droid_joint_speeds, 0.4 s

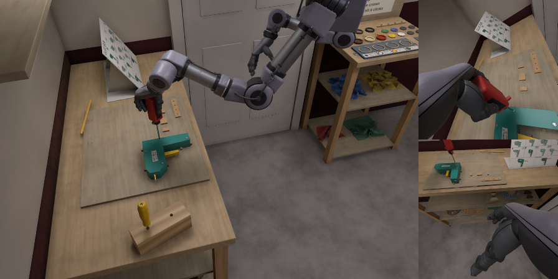R joints -29 1 136 -157 91 -165, 222 -64 1049, -37 44 -82, 92 6 -39, 96, tips 15 -12 123, 26 105 124, 5 106 125, -16 106 122, -40 102 103. L joints 26 18 88 36 -80 -29, 599 337 1079, 2 0 -100, -86 51 -2, 35, tips 17 -23 124, 23 -73 125, 5 -72 125, -12 -65 122, -32 -66 109. Torso joints 730. Base. Camera 133 1263 1846, 19 -71 -68, -97 -23 -4

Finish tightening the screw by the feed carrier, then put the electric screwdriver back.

[0.00, 0.00, 0.00, 0.00, 0.00, 0.00, 0.00, 0.000, 0.000, 0.000, 0.000, 0.000, 0.000, 0.000, 0.000, 0.000, 0.000, 0.000, 0.000, 0.000, 0.000, 0.000, -0.10, -0.14, 0.14, -0.52, 0.11, 0.64, 0.80, -0.001, 0.003, 0.002, 0.000, 0.000, 0.000, 0.000, 0.003, -0.002, 0.000, 0.000, 0.000, 0.000, 0.000, 0.000, 0.000, 0.000, 0.000, 0.000]
